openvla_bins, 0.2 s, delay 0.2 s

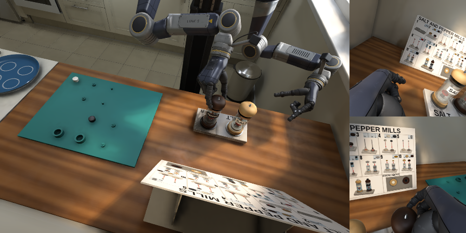R 143 -54 607, 24 81 53, -76 50 -42, 36, tips 15 12 125, 15 80 126, 6 45 62, -10 43 56, -22 42 50. L 419 -39 692, -89 33 30, -11 -82 57, 72, tips 15 12 123, 15 -106 124, 6 -44 74, -10 -40 66, -22 -39 59. Base. Camera 1463, 7 -57 -82

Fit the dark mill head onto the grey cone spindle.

128 128 128 128 128 128 125 128 125 128 128 131 128 128 127 132 128 127 131 128 127 131 128 128 128 128 128 128 191 128 128 128 128 128 128 128 128 128 128 128 128 128 128 128 128 128 128
